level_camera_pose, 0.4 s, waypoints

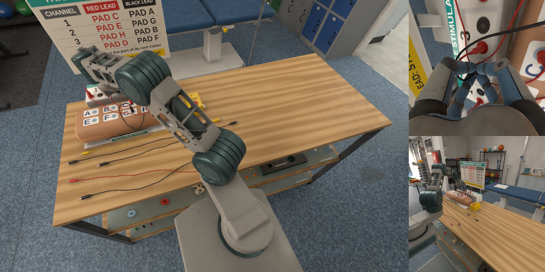R -390 578 656, -16 85 50, -49 37 -79, 7, tips 0 -15 156, 11 0 155, 0 11 155, -15 0 156. Base. Head -18 56. Camera 1526, 0 83 56, 100 0 0
R402644414484585550451537421007t500500500i500500500m500500500r500500500 B500500500 E500500

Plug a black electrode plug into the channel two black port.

R402647414484585550451537421000t500516491i479500486m500479486r525500485 E501500
